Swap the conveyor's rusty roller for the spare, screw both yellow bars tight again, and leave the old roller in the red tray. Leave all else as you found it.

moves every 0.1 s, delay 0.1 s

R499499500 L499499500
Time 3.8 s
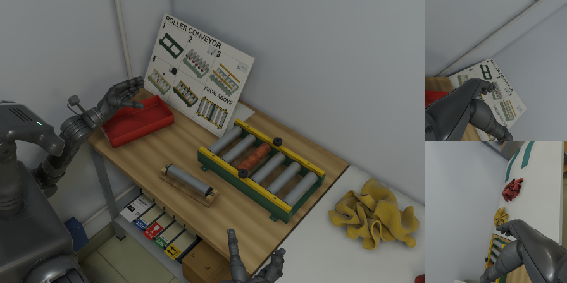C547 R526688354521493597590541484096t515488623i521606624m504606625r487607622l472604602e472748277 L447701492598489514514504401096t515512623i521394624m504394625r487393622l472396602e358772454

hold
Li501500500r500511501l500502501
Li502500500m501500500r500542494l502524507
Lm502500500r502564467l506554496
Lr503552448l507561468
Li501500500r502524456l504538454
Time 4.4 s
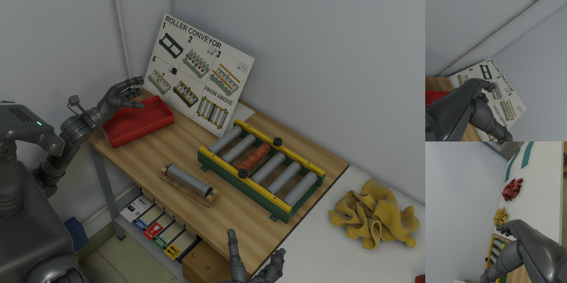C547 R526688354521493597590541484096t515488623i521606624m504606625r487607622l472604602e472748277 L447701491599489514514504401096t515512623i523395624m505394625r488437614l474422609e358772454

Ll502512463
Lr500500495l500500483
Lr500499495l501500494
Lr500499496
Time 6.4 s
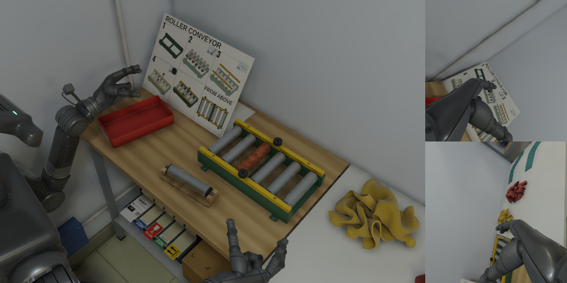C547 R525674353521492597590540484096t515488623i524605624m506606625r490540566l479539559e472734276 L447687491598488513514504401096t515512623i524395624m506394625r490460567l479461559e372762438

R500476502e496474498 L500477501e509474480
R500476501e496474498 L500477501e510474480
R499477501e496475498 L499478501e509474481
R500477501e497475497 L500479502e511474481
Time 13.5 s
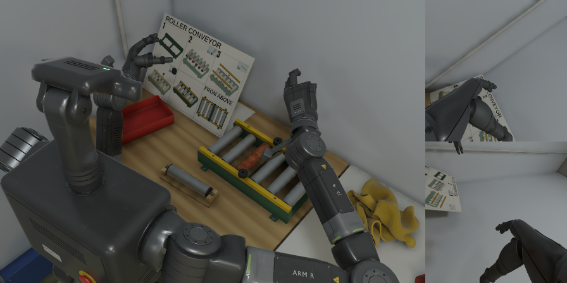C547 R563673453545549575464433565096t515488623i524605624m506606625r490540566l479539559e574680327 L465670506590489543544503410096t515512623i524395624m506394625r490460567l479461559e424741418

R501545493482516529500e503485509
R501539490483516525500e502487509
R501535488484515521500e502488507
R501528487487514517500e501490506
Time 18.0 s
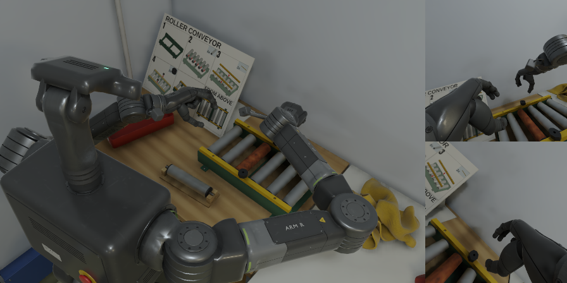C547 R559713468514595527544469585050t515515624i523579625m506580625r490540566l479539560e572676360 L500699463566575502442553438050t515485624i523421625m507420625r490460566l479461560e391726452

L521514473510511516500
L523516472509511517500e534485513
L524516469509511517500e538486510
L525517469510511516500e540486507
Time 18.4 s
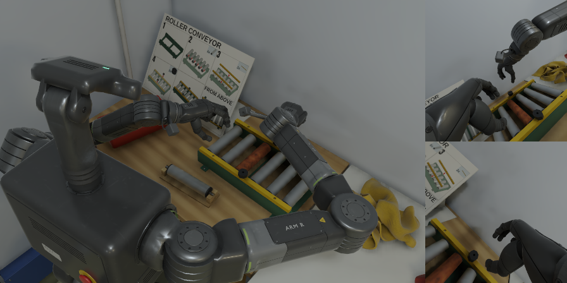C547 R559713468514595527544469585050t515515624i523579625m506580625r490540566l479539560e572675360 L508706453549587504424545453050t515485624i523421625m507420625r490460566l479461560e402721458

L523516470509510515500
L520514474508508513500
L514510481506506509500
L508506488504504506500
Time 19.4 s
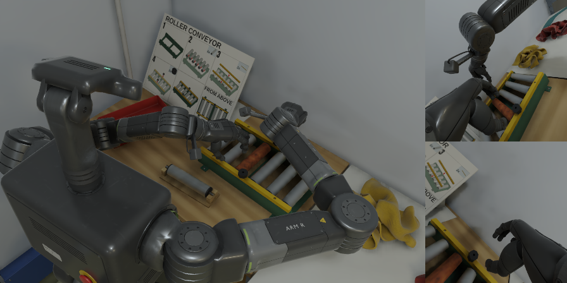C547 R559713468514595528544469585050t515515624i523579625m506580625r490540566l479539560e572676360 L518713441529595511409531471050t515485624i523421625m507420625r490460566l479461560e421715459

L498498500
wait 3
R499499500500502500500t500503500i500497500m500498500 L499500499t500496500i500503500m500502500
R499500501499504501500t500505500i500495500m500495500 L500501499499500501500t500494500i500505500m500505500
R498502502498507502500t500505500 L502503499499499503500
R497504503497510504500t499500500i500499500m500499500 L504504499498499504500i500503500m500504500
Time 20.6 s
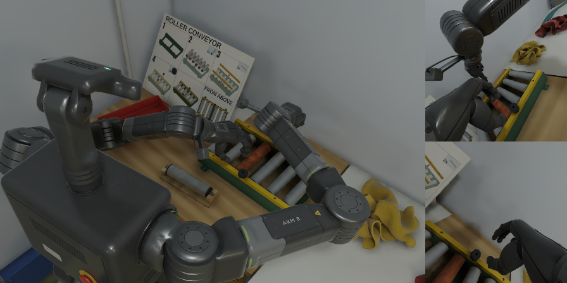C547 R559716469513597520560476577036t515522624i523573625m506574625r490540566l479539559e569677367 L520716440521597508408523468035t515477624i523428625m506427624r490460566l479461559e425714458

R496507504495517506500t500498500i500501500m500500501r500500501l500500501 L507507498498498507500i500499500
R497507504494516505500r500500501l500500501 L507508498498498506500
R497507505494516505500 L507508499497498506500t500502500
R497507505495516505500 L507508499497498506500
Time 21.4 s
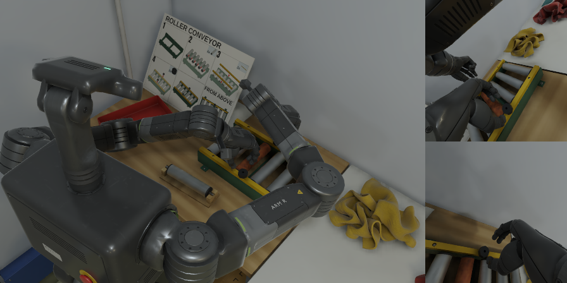C547 R557723472503600503588496546038t515520624i523573625m506573626r490540566l478539560e560678383 L526723439504600501407504462038t515480624i523427625m506427625r490460567l479461559e435711455

R498516501499505501500 L502517499499499502500
R499517500 L500518499
R500517499500501500500 L499517500
R499515499e498504501 L499516500
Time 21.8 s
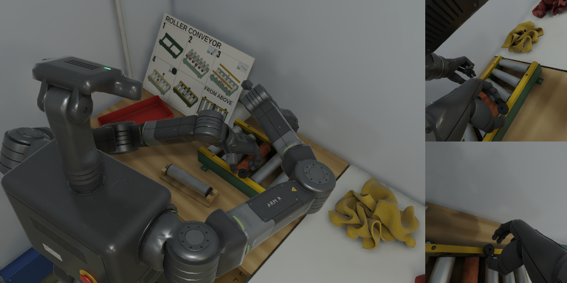C547 R557729472500600500592500539038t515520624i523573625m506573626r490540566l478539560e557681386 L527729439500600500408500461038t515480624i523427625m506427625r490460567l479461559e436713454

R498511500 L499511500
R499507500 L499506500
hold
L499501499
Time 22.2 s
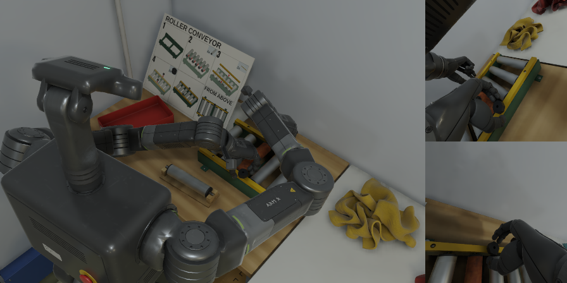C547 R557734472500600500592500538038t515520624i523573625m506573626r490540566l478539560e557682386 L527734439500600500408500461038t515480624i523427625m506427625r490460567l479461559e434715453

hold
Rt500505501i500495501m500494500 Lt500499500
Rt500510501i500490501m500488500 Lt501491499i500503500m500504499r500500499l500500499
Rt500511500i500488500 Lt500497500i500501500m500502500l499500500
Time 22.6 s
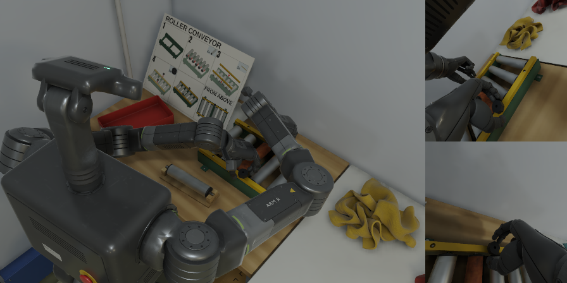C547 R557735472500600500592500538037t515521624i523573625m506572626r490540566l478539560e557682386 L527735439500600500408500461038t515480624i523427625m506427625r490460567l479461559e434715452

Rt500505500i500493500m500494500 Lt500495499i500502500m500503499
Rt500506498i500495498m500497498 Lt501485496i499508499m500508498r500500498l500500498
Rt501518495i499490497m500492496r500501498l501500498 Lt500499500i500501500m500501500r500500501l501500500
Rt503529489i498485494m500487493r500500497 Lt500491498i500504499m500503499r500500499l501500499
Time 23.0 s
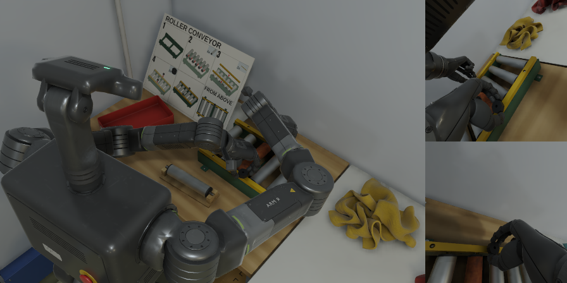C547 R557734472500600500592500538023t515527625i524565626m506564626r490540566l478539560e557682386 L527735439500600500408500461027t515472624i523430625m506431624r490460565l478461559e434715452

Rt503531487i497483494m499486493l501500497 Lt499505501i501497501m500497501r500500501l500500502
Rt503531488i497482494m499485494r500500497 Lt499506501l500500501
Rr500500497l501500497
Rr500500497
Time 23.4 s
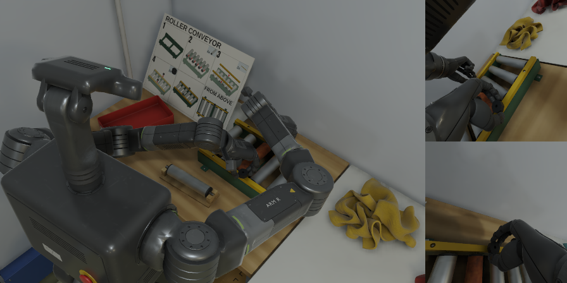C547 R557735472500600500592500538020t515529624i524565626m505562625r490540563l479539557e557683386 L527735439500600500408500461029t515475624i524430625m506430625r490460566l479461559e434715452

Rt504531488r500500497l500500498 Lt501500500
Rr500500497l500500498
R498498499500496500500 L498499500500504500500
R498498499500477500500r500501498l500501498 L498499500500523500500t500499500
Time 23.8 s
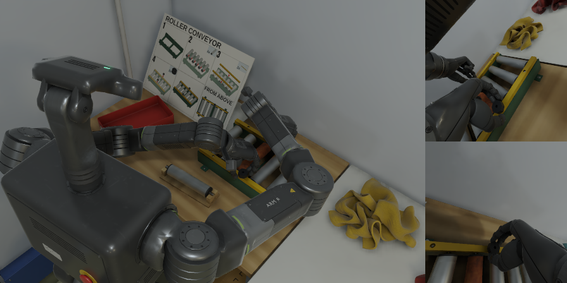C547 R557735472500600500592500538020t515529624i525564626m506562625r490540559l479539554e557682386 L527735439500600500408500461032t515477625i524430626m506430625r490460566l479461559e434715452

R498498499500455500500 L498499501500545500500
R499498499500442500500t503524491i497486495m500490495r499501498e525495461 L498499501500558500500
R499499499500440500500t503526490i497484494m500488494r499501499l500501499e521491467 L499498501500560499500e500473519
R499499499501444500500t504529489i497482494m500487494 L499497500499555499500e508465519
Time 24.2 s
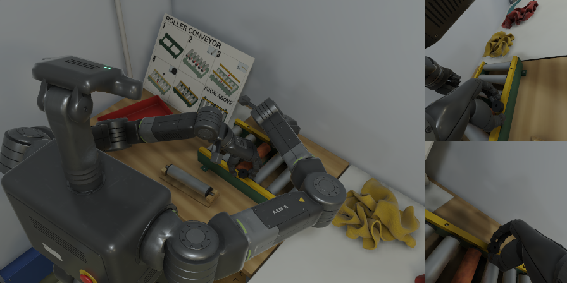C547 R557735472500600499566500575020t515529624i524565626m506562625r490541557l479540552e563682377 L527735439499600500400499507032t515476624i524430626m506430625r490460566l479461559e431711458

R499498499501451500500t503530488m500485494r500502499l500501499 L499497501499549499500e515465513
R499498499501455500500 L499498501499545499500
R499498499500457500500i496481493m500485493 L499498500499543500500
R499499499500457501500 L499498499500543500500
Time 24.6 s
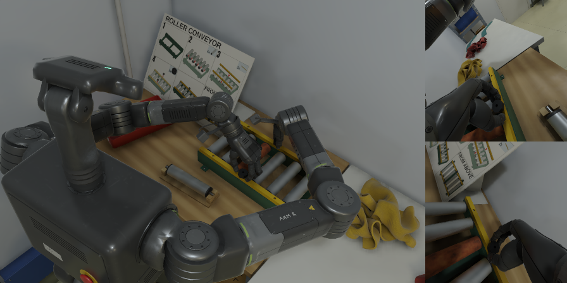C547 R557735472501600500505500600020t516529624i525566626m506563626r490543556l478541551e567680370 L527735440500600500426500567032t515476624i524430626m506430625r490460566l479461559e435700462

R499499498500457501500 L500498499500543500500t500497500i500504500m500503500e537476485
R499499498500454500500 L499499499500545499500t500495500i500506500m500505500e541465485
R499499498500452500500 L499499499500547500500t500495500i500507500e545457478
R499498498500459500500t501517495i499489497m499491497 L499498500500540499500t500495500m500505500e541462475
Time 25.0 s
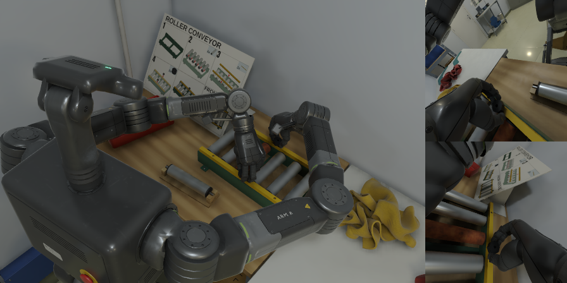C547 R557735473500600500450500587020t516529624i523566626m507563625r490543556l478541551e563683376 L527735440499600499474501597027t515474625i524433626m506432625r490460566l479461559e448691457

R499498498500474500500t500502500i500499500m500499500 L500498500500525499500t500490497i499506498m500504498r500500499l500500499
Rt500499500i500501500m500501500 Lt500478493i498510496m500508496r500500497l500500498
R499499498499498500500t500499500i499501500m501501500 Lt501472489i497515494m499512494l501500497
Rt500498499i499501499m500501499 Lt500472489i498516495r500500497
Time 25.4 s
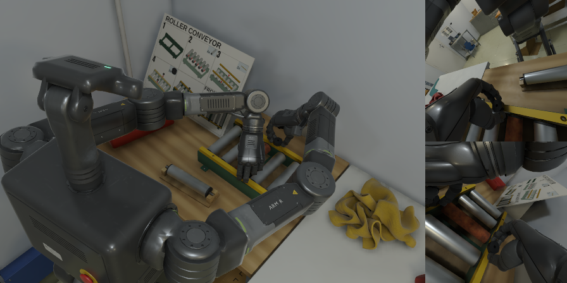C547 R557734473500600501422499562023t516528625i524568626m506565626r490543556l478541551e557682386 L527735440500600499511501599022t517471624i524435626m506435625r490460565l479461559e459682451

Rt500497499i500501499m500501499 Li498516495m499512495r500500497l501499497
R498499498t500496500i500503499m500505499r500499502l500499502 Lr500500497
Rm500506499r500498506l501498505 Lt500473489i497516494m500513495r500500497l500500498
R498499498500508500500t499498501i500501500r500499505l500499504 L500498499501492500500r500500497l500500498e493498508
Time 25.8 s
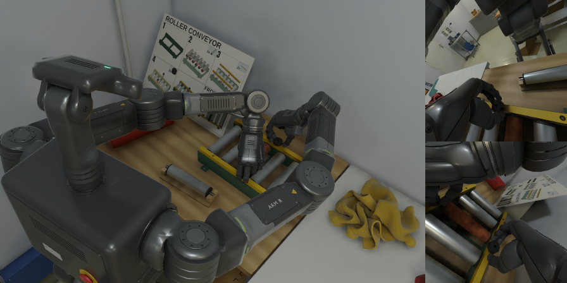C547 R558734473500600500422500562029t516525624i523570625m506567625r490543556l478541551e556682386 L527735440500600499511501599020t517470624i524435626m505435625r490460561l479460555e459682451

R499499499500524499500i501499500m500501500r500499503 L499498499501475500500
R499499498500540500500r500500502l500500502 L499498499500460500500t499472489r500499498l500499498e460504536
R498498499500546500500m500498501r500500502 L499498499500453499500
R497499499500546501500i500499500m500499500r500500502 L499498499500453499500
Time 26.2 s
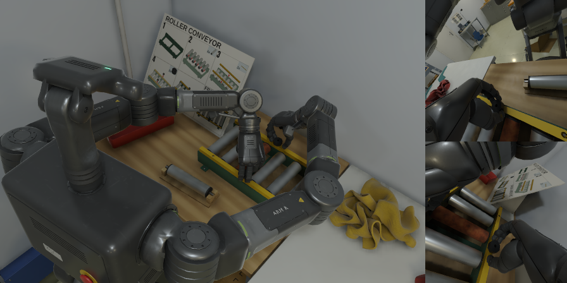C547 R558735472501600500440501580033t515523625i524571625m507571625r490541561l478540555e562683379 L527735440499600500486500599020t516471624i524436625m506435625r491460558l479460553e451683458

R497499500500544500500r500500502l500500502 L500498499500454499500t502472489r499499499l500499499
R498499500501543501500r500500502e504501490 L500498500499455498500
R498498500501544500500r500500502e498514497 L500498500500455499500
R499499500500545500500l501500501e492526502 L500498500500455499500r500499499l500499499
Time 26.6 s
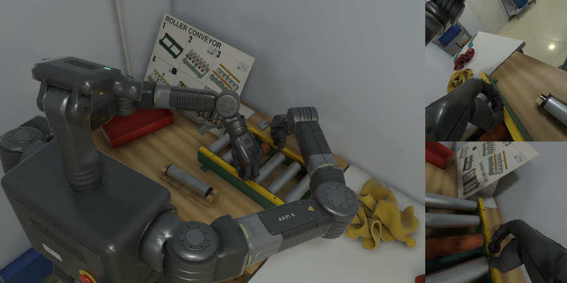C547 R557734472500600500494500600032t515523625i524570625m506570625r490541564l478540558e567681370 L527735440499600500433499574020t514471624i524436625m506435625r490459557l478459552e437683468

R499499500500544500500r500499501l501500501e488526511 L499498500500456499500e485487510
R499499500500543500500r500499501 L499498500500457498500e489504504
R499499500500544500500t500504500i500497500m500498500 L499498499500456499500e494525497
R498498501500550500500t500506500i500495500m500495500 L499498499500451499500e502539490
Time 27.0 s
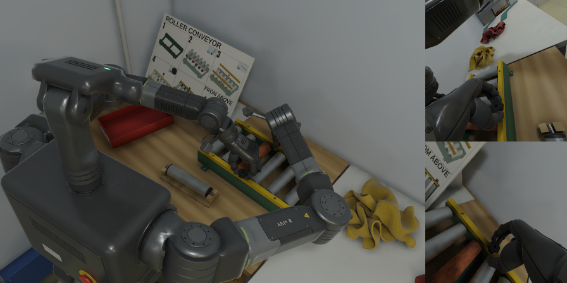C547 R557735472500600500548500588032t515523625i524570625m506570625r490540566l479540559e563689373 L526735439499600500404499527020t514471624i524436625m506435625r490458556l478458551e430679472

R498499501499554500500t500506500i500495500 L499498500500447499500t502477492i498511497m500511496r500499500
R498498500499541499500t500505500i500495500m500495500 L499497500500459499500t501491498i499504499m500504499
R498498500499519499500t502506498i499498499m500499499 L499497501501481499500t501501500i500499500m500501500r500501500
R499499499500488499500t504517494i498492497m499494497r500501498l500500499 L499498501501511500500t500501500m500499500r500501500
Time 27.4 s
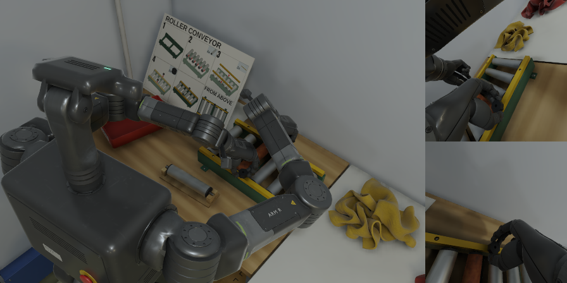C547 R557734472500600500590500543024t513527625i524566626m506566625r490540566l479540559e555691384 L527735439500600499406500466021t514471624i524436625m506434625r490457556l478458551e433690468

R499499499500465500500t505528490i498488496m499489495r500500497l500500497 L499499500500535500500t500501500i500499500m500498500e487486510
R500498499500453500500t505529489i498486496m499488495 L499499500500547501500t500501500i500498500
R500498500500452500500t503529489i498484495r500500497 L499498500499549500500t500503500i500497500m500497500
R500498500500453500500t503529488m500488495r500500497l501501498 L499498500499547499500i500498499
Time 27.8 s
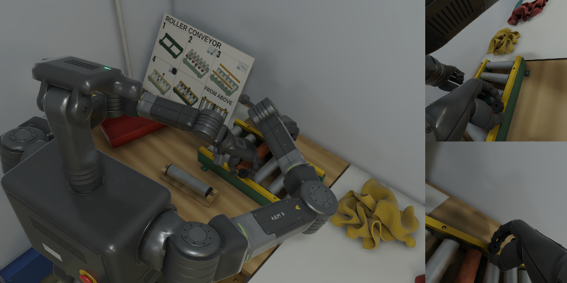C547 R557735472500600500572500569020t515530624i524566625m506564624r490540563l479540557e560691378 L527735439499600500400499496026t515473624i524433625m506432625r490458556l478458551e430687470

R499498500500454500500l501501498e513489481 L500498501499546499500
R499498500500454500500r500500497l501501498 L500498501499547499500m500501500r500500503l500501501
R499498500500454500500l500500498 L500498500500547499500i500500501m500501500r500501504l501502505
R499498500501453500500 L499499500500548499500r500501507l500502504
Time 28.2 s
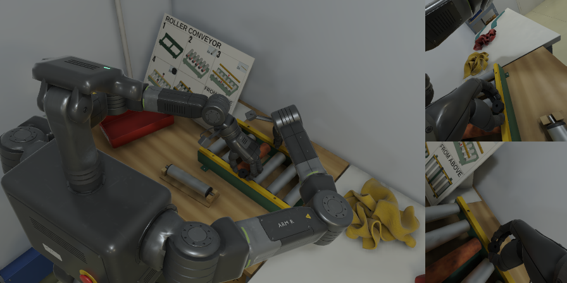C547 R557735472500600499520500598020t515530624i524566625m506564624r490540560l479541554e565688371 L527735440499600500416499554030t515476624i524431625m506430625r490458557l478458551e432686469

R499498500501452500500t502528489m500489496r500501498l500500498 L499499499500548499500i499500501l501502506
R499498500500452500500t502527490m500490496 L499499499500548500500t500495500i499504500m500504500r500500506l501501505
R499498500500452500500 L499499499500548500500i500506500m500505500e547482470
R499498499500452500500t501523492i498486496m500491497r499501499l500501499 L499499500500548500500t500495500i500506500m500505500r500500502l500500502
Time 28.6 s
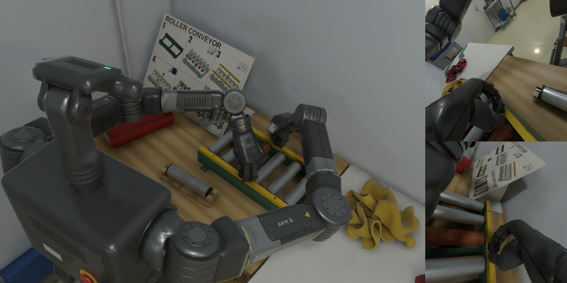C547 R557735472500600500460500592020t515530624i524566625m506564624r491541558l479541552e563688374 L527735440500600500463500593029t515475624i524431626m506432625r490460564l479461558e445687462

R499498499501463500500t500511497i499494498m500496498r500500499 L499498500500536499500i500502499m500501499
R498498499500480500500t500499500i500500499m500499500r500500501l500500501 L499498500500519500500t501486496i499508497m500505497r500500498l500500499
R499498498500506499500i500501500m500501500l500499501 L498498501501493500500t502475491i498513495m500510495r500500497l501500497
R498498498499528499500t500498500i500501500m500501500r500500501 L497498500501471500500t503471489i498516495m500512495e472505527
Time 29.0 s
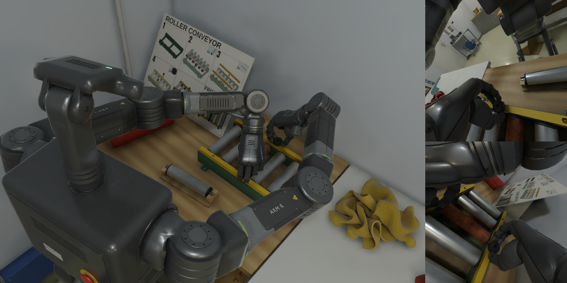C547 R558735473499600500422499563022t515529624i524567625m506565625r490541557l478541552e555685386 L527735440500600499510501599022t515472625i524434626m506435625r490459566l479461559e459681452

R499499498500543499500t500499499i500502500m500502499e525506459 L497498500500457500500r500500497l501500497
R498499499500548500500t501497500i500503500m500502499 L497498499500452500500t505472489i497518494m499514495r500500497
R498499499501548500500i500503500m500502499 L497498499500452500500l500500498
R497498499501547500500t500498500i500503500e506510483 L498498499500452499500t507473489i497516495m499513495r500500497l500500498e461493526
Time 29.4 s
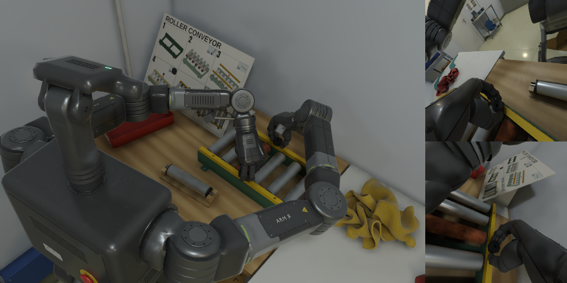C547 R558734472500600499465501594028t515526624i524570625m506569624r490541558l478540552e564687372 L527735440499600500459500591019t512470624i525435625m506436624r490460561l479461555e442684465

R497498499501545500500t500498500i499500500m500501500r500499502l501500501e497522491 L498498500500454499500t507475491i497514496m500511496l500500498
R497498500500544500500i500498500m500500501r500498503l501498503e487532502 L498498499500455499500t507477492i497513496m500509497r500500497l500499498
R499499500500544500500r500498503l501499505e484528510 L497498499500456500500t506479493i497513496l500499498
R499499500500544500500m500500501r500500502l500499504 L497499498499457499500t505481494i498511497m499508497r499499498e487492507
